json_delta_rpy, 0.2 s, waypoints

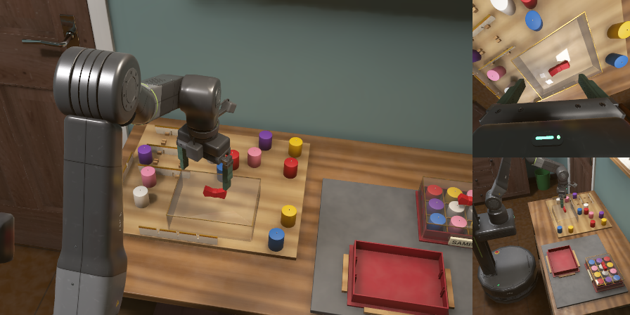R 558 -89 140, 0 0 -100, -41 -91 0, 110. Base. Camera -354 -319 1066, 72 12 -68, 18 -98 1

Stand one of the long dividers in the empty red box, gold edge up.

{"arm": {"position": {"x": -26.3, "y": 25.6, "z": -6.0}, "rotation": {"roll": -0.1, "pitch": 0.1, "yaw": -18.1}, "grip": 0.64}, "base": {"forward": 0.2, "left": -0.1, "turn_left": 0.0}}
